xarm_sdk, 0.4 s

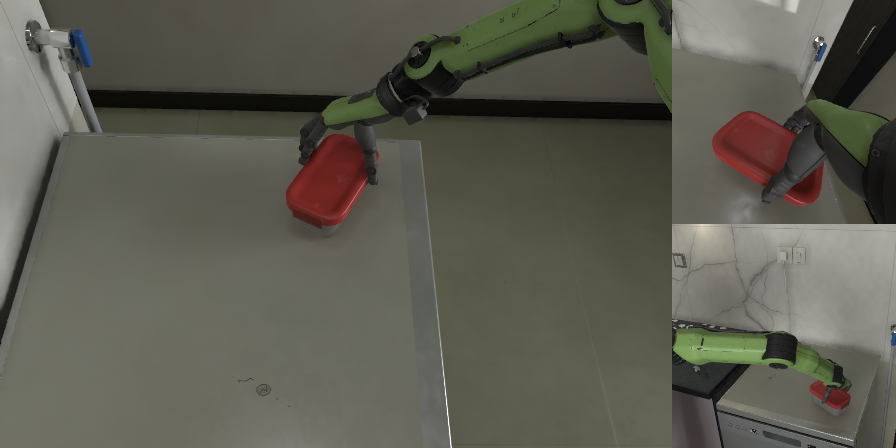R 446 -575 71, 12 28 -95, 93 -36 1, 96, tips 14 -11 123, 21 101 125, 4 99 126, -13 97 122. Camera 485 77 868, -4 -56 -83, -100 1 4
arm.set_servo_cartesian([446.1, -574.8, 70.8, 179.2, -18.0, 69.2])
arm.set_gripper_position(850)
arm.move_thumb(14.5, -10.8, 123.4)
arm.move_index(21.1, 101.3, 125.4)
arm.move_middle(4.0, 99.4, 125.8)
arm.move_ring(-12.6, 97.5, 121.7)

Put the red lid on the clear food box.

arm.set_servo_cartesian([446.2, -574.9, 70.9, 179.2, -18.1, 69.3])
arm.move_thumb(14.5, -16.2, 121.3)
arm.move_index(21.1, 106.8, 123.6)
arm.move_middle(4.0, 105.7, 125.3)
arm.move_ring(-12.6, 103.7, 121.7)
